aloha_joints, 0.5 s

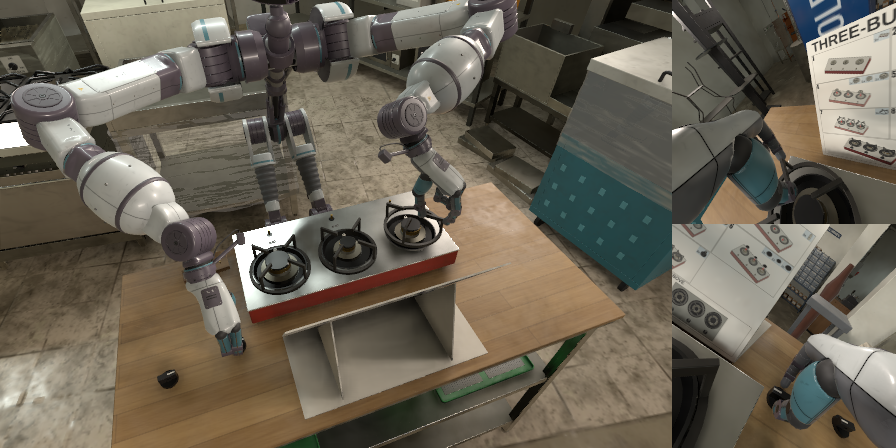R joints 132 55 -119 98 -121 42 -122, 843 -321 30, 6 0 -100, 100 5 6, 11, tips 21 36 153, 23 80 154, 9 54 93. L joints 144 42 -116 111 68 -88 112, 758 208 162, 1 -1 -100, -72 -69 0, 24, tips 21 -28 153, 22 -88 154, 9 -56 78. Torso joints 403. Base. Camera 1336 -237 817, -68 22 -70, 33 94 -2
[2.517, 0.740, -2.025, 1.932, 1.189, -1.530, 1.957, 0.20, 0.021, -0.028, 0.153, 0.022, -0.088, 0.154, 0.009, -0.056, 0.078, 2.308, 0.969, -2.080, 1.713, -2.120, 0.735, -2.123, 0.09, 0.021, 0.036, 0.153, 0.023, 0.080, 0.154, 0.009, 0.054, 0.093, 0.403, 0.000, 0.000, 0.000]

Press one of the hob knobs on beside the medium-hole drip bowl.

[2.508, 0.737, -2.021, 1.933, 1.192, -1.531, 1.962, 0.08, 0.023, -0.055, 0.146, 0.026, -0.061, 0.147, 0.009, -0.056, 0.078, 2.307, 0.970, -2.080, 1.713, -2.124, 0.733, -2.121, 0.10, 0.021, 0.036, 0.154, 0.023, 0.081, 0.155, 0.009, 0.054, 0.093, 0.403, 0.000, 0.000, 0.000]
